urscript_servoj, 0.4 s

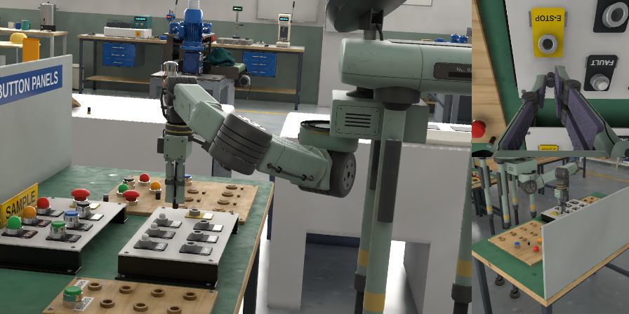R joints -67 105 70 128 66 95 114, 572 -10 85, 1 -1 -100, 0 100 -1, 11. Torso joints 618. Base. Camera 253 1642 532, 11 -97 -20, -99 -12 6
servoj([-1.1635, 1.8302, 1.2169, 2.2390, 1.1516, 1.6658, 1.9954])
rq_move(231)
set_torso([0.618])
set_base([0.000, 0.000, 0.0000])

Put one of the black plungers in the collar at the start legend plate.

servoj([-1.4624, 1.8021, 1.1562, 2.2811, 1.1221, 1.7166, 2.2380])
rq_move(255)
set_base([0.000, 0.000, 0.0001])
